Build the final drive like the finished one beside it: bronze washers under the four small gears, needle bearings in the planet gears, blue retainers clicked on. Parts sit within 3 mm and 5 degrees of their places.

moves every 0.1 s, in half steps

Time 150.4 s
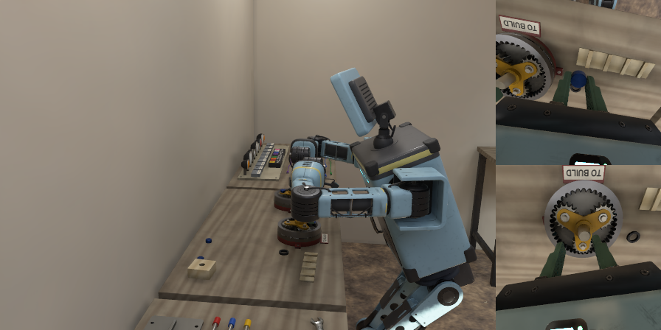C515 R556673729499600500507500400046e583626802 L563672686500600500478500402025e548628612

B534480456
R490504508499500498500 B543474444
B546472440
B543473444
B535478454
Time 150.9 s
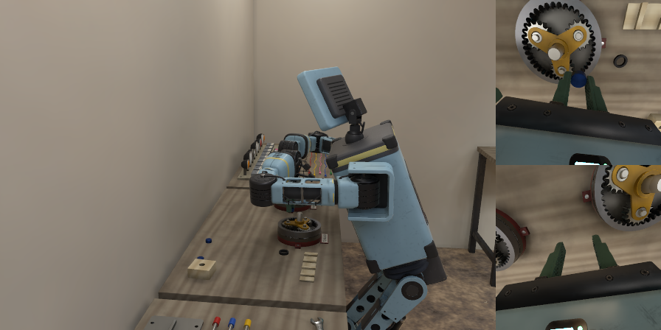C515 R547673765500600499486499401046e589626827 L545673721501600499458500409025e517628647

B523486469
B509495487
hold
hold
L502510499 B501499499
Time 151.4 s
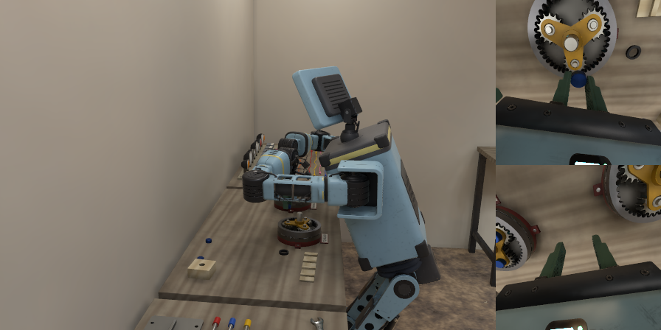C515 R547672770500600500482500402046e591626834 L543672726500600500455500411025e510628658

L501526502
L503542503
L507548496
L508542494502502500500
L505532497
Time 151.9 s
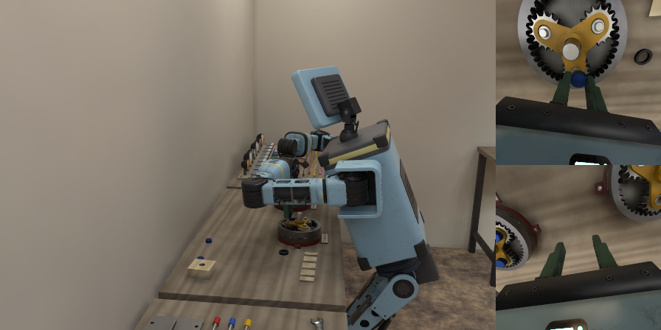C515 R547673771500600500482500402046e591626835 L544683727500600500454500411025e510634659

L502518500
hold
hold
hold
hold
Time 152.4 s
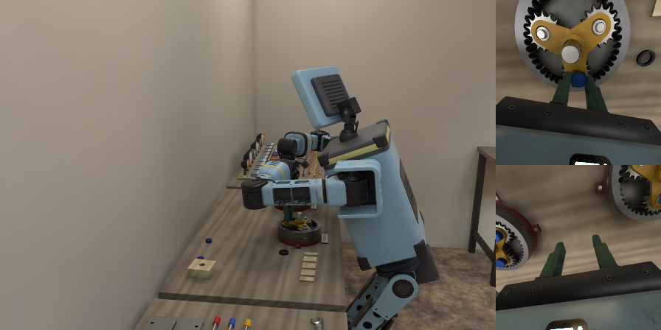C515 R547673772500600500482500402046e591626835 L544685727500600500454500411025e510635658

L497500503500498502500
L494502507
hold
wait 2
L500502502
L499506504
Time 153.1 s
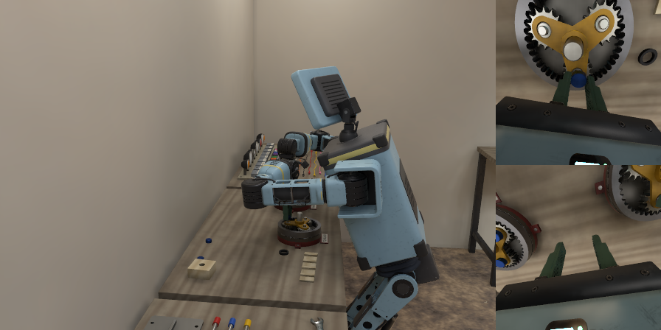C515 R547673772500600500482500402046e591626835 L544685728499600500454500411025e510635659

L499508504
L500510502
L500510500
L500510500
L500512500
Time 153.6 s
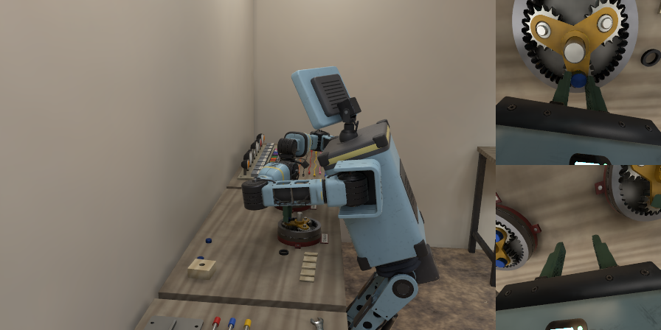C515 R547673772500600500482500402046e591626835 L544688729499600500454500411025e510636660

L500510500
L500510500
L500512500
L500516500
L500522500
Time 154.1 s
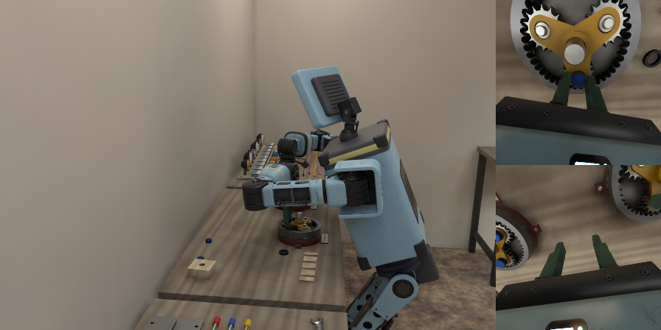C515 R547673772500600500482500402046e591626835 L544688729499600500454500411025e510637659

L498500501
L498498500
hold
L500500500
hold
hold
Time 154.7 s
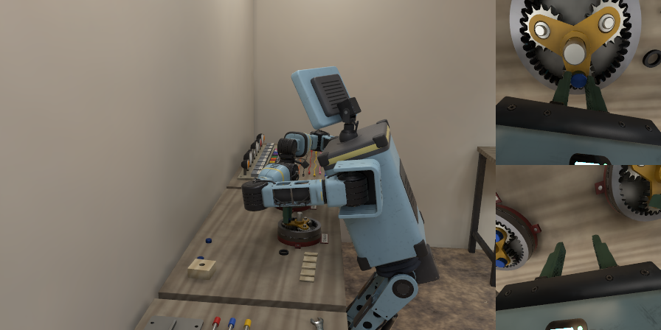C515 R547673772500600500482500402046e591626835 L544689729500600500454500411025e510637659

R500500500500500500504 L500498500500500500513
hold
hold
hold
hold
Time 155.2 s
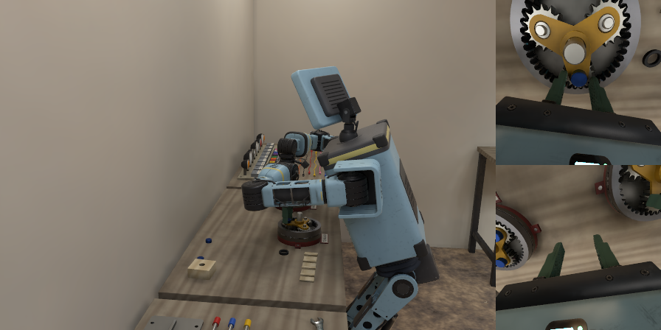C515 R547673772500600500482500402050e591626835 L543688729500600500455500411038e510637659

L499486498
L495466497
L473454485
L446454468500498500500
R497502487 L425472453
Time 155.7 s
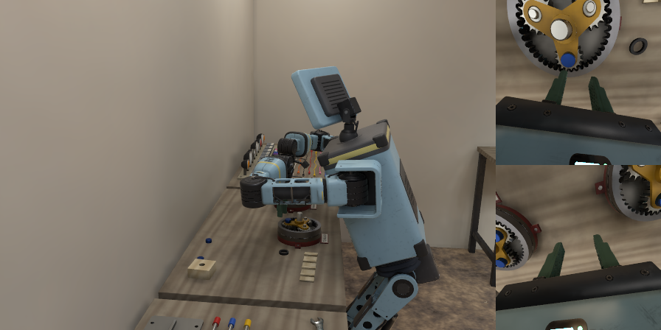C515 R547673772500600500482500402050e591626835 L538680725500600500455500411038e508632654

R496506468 L416496446500498500500
R495510447 L413514445500498500500
R493512428 L413520445500498500500
R492512418 L414522446500498500500
R491514413 L413522445500498502500
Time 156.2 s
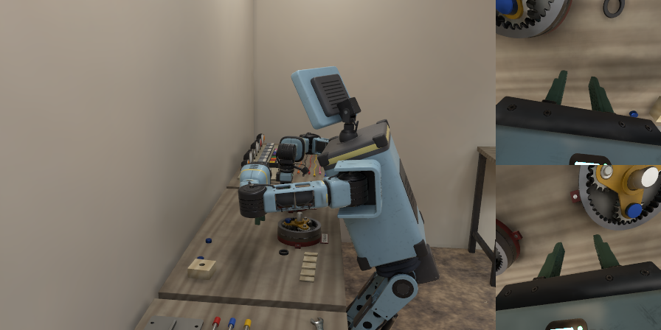C515 R545675754500600500482500402050e578628826 L512683709500600501457500410038e507633634

R491514413e429502437 L413522445500498502500
R492514416 L414520446
R492512416 L414520446500498500500
R493514414500500500500 L414520446
R491514413 L413520445500496502500
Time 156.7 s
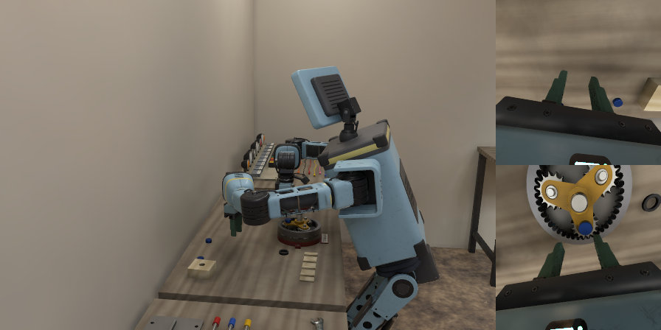C515 R543679733500600500482500402050e560630808 L491687696500600500458500409038e509634621

R491514413 L413522445
R491514413 L414522446
R490514415e464502421 L414522446500498500500
R490514415 L414522448
R490516415 L418526449500498502500
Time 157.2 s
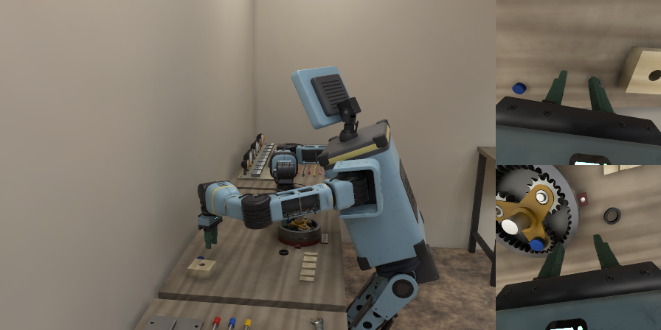C515 R540683709500600500482500402050e548631786 L467693681500600501460501408038e510636617

R492526418 L434528459
R493536422 L455530472
R494548435 L477522486
R496562450 L491508496500498500500
R497562468
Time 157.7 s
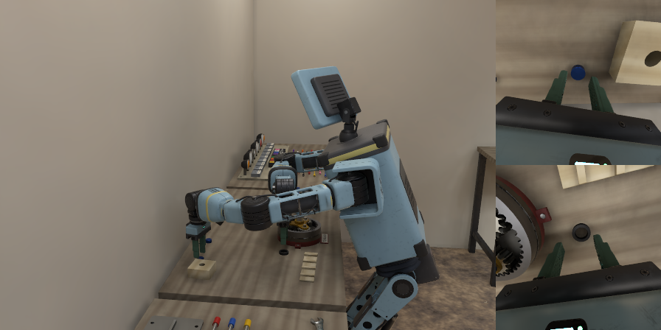C515 R538696689500600500482500402050e545638767 L456699674500600501461501408038e510638619

R499550485e502520482
R499530496
hold
R500502500502502500500
hold
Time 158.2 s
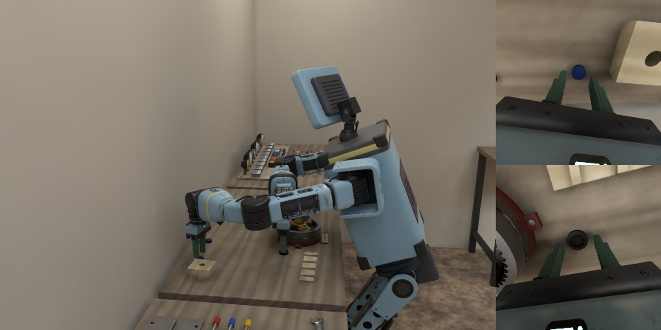C515 R538701688500600501481501402050e545641764 L456699674500600500461500408038e510638619

R500500500500500500500
R500500502
R499500504
R497500505498500500500
R495500505
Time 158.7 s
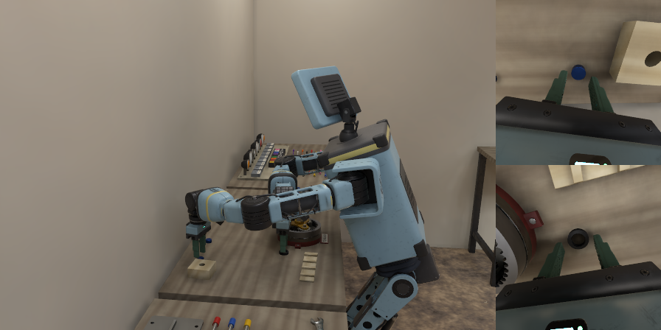C515 R537701688500600500481500402050e546641765 L456699674500600501461500408038e510638619

hold
hold
R500506498
R500512498
R502516499
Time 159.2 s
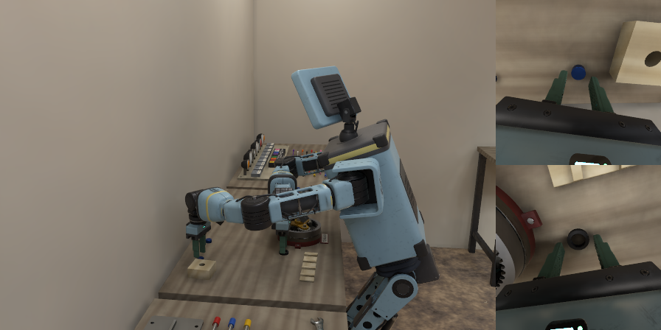C515 R537703688500600500481500402050e546642765 L456699674500600501461500408038e510638619

R502518500
R500516500
R500512500
R500506500
hold
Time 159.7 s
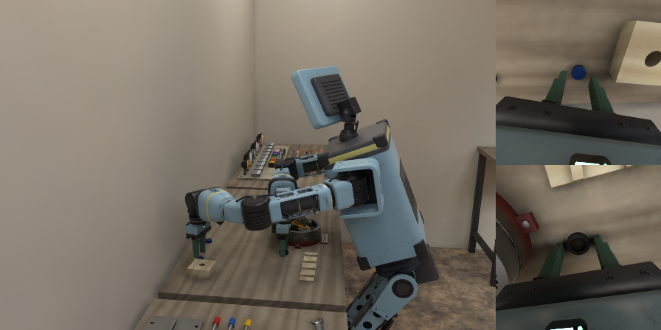C515 R537706688500600500481500402050e546644765 L456699674500600501461500408038e510638619

hold
R500500500500498500460
R500500500500498500460
R500500500500500500460
R500500500500500500463
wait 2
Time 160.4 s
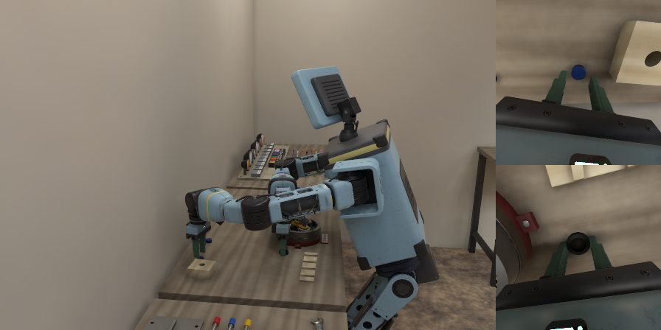C515 R537706688500600500482500402037e546644765 L456699674500600501461500408038e510638619

R500498500
R500482500
R501460504
R507438514
R512424526
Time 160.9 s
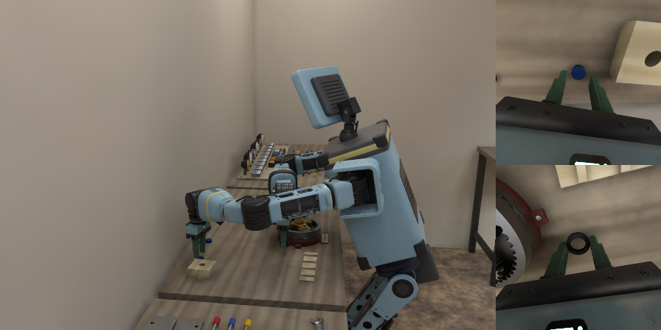C515 R538696690500600500482500402037e546640767 L456699674500600501461500408038e510638619

R520422542e498454543
R527430556
R531442565500498500500
R536454573
R537460577
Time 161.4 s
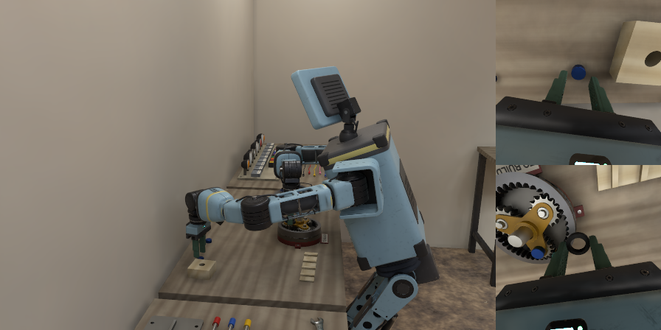C515 R546680707499600499483499401037e547631783 L456699674500600501461500408038e510638619

R539464578
R538472579502498499500
R537482577
R529502557
R519518533
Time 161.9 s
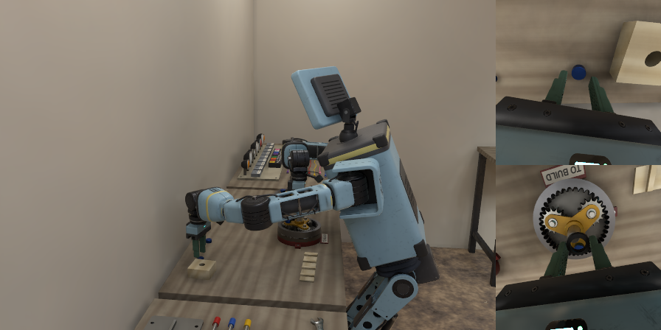C515 R555676725499600500484500401037e555629802 L456699674500600501461500408038e510638619

R509516515
R501506504
hold
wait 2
R500502500 L500504500
R500504498 L500506498
